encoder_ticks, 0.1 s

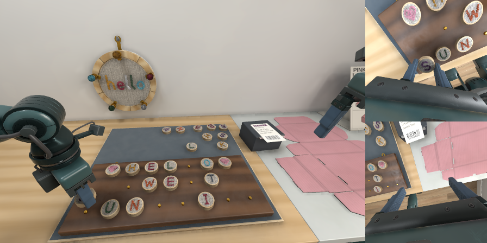R joints 140 79 -106 113 -73 111 -144, 352 -382 229, 13 -1 -99, -1 -100 1, 110. L joints 117 58 -108 130 -76 85 -150, 335 208 85, -1 0 -100, -64 -77 0, 40. Torso joints 263. Base. Camera 119 -7 413, 85 -6 -53, -7 -100 0
3642,2946,840,3335,1220,3306,412,110,3382,2708,814,3532,1187,3014,337,40,263,0,0,2048

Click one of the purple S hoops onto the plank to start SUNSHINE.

3642,2945,840,3335,1220,3306,413,110,3370,2724,806,3548,1166,3007,338,30,263,0,0,2048
